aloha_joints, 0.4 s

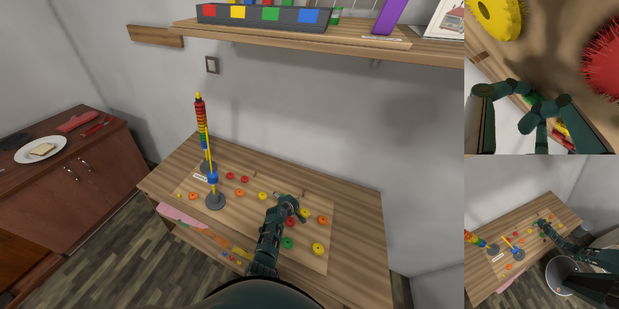R joints 0 17 65 -52 -31 -80, 644 -27 15, 61 15 -78, -51 82 -24, 47, tips 0 -30 142, -19 -11 99, -39 22 153. Torso joints 713. Base. Head 23 45. Camera 105 32 831, 65 28 -70, 40 -92 0
[0.007, 0.295, 1.130, -0.908, -0.545, -1.389, 0.32, 0.000, -0.030, 0.142, -0.019, -0.011, 0.099, -0.039, 0.022, 0.153, 0.713, 0.000, 0.000, 0.000, 0.408, 0.780]

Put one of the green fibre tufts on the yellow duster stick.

[-0.022, 0.208, 1.514, -0.559, -0.706, -1.859, 0.22, 0.000, -0.026, 0.140, -0.018, -0.011, 0.099, -0.032, 0.018, 0.152, 0.713, 0.000, 0.000, 0.000, 0.408, 0.780]
